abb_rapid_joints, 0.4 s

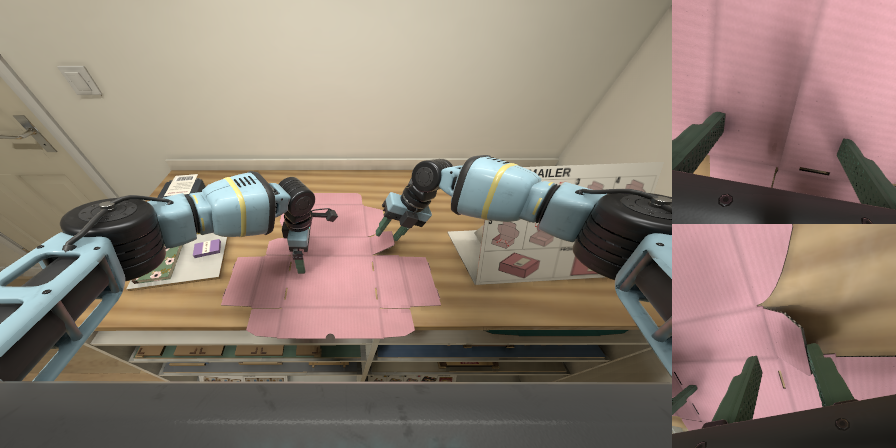R joints 92 29 -97 69 103 -65 36, 562 -148 67, 0 33 -94, -2 -94 -33, 46. L joints 88 15 -99 66 83 -75 -38, 535 93 15, 0 1 -100, -100 1 0, 110. Torso joints 502. Base. Head 0 46. Camera 110 -2 569, 70 0 -72, 0 -100 0
T_ROB_R: MoveAbsJ [92.4,29.2,-97.0,69.1,102.8,-64.6,36.3], vmax, fine, tool0;
T_ROB_R: g_MoveTo 45.6;
T_ROB_L: MoveAbsJ [88.5,15.3,-98.5,66.4,83.1,-74.6,-37.6], vmax, fine, tool0;
T_ROB_L: g_MoveTo 109.9;
Set_torso [502.5];
Set_base [0.0,0.0,0.0];
Set_head [0.1,45.9];

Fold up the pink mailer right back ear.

T_ROB_R: MoveAbsJ [96.5,14.1,-101.1,62.2,96.5,-71.2,47.7], vmax, fine, tool0;
T_ROB_R: g_MoveTo 43.7;
T_ROB_L: MoveAbsJ [87.8,14.8,-98.9,65.6,82.5,-73.6,-38.1], vmax, fine, tool0;
T_ROB_L: g_MoveTo 110.0;
Set_torso [500.4];
Set_base [0.1,0.2,0.0];
